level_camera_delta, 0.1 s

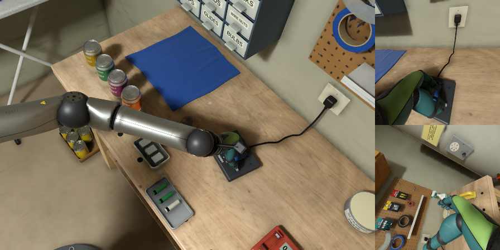R 101 578 -6, 54 -14 83, 83 27 -49, 96, tips 15 -12 123, 21 106 124, 4 106 125, -13 107 122, -28 104 102. L 200 889 423, 40 87 -27, -42 -8 -90, 18, tips 15 -25 124, 15 -70 125, 6 -44 75, -10 -40 66, -22 -39 59. Camera 941, 4 85 52, 100 -5 0

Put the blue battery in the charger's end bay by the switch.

R500500500 L498502493496517504499t500499500i500502500m500500500r500500500l500500500
